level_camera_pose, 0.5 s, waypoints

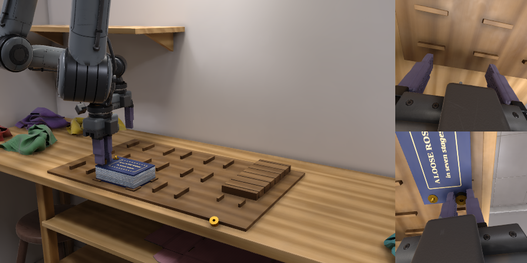R -265 383 1099, 0 100 0, -46 0 -89, 20. L -267 362 1352, 0 100 0, -54 0 -84, 94. Base. Camera 452, 0 27 96, 100 0 0
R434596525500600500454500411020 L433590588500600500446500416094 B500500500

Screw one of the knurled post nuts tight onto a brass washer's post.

R434595524500600500454500411035
